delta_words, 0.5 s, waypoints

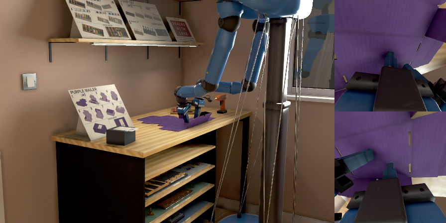R 199 459 2548, -15 98 -11, 51 17 84, 0. L 133 478 2518, 22 90 37, 49 -43 76, 0. Base. Camera 493, 0 16 99, 100 -1 0

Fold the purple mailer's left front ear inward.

R left 41 down 15 near 5 tipnear 2 ccw 1 tipright 4 open 1 L left 9 up 61 near 72 tipnear 10 ccw 3 tipleft 13 B500500500
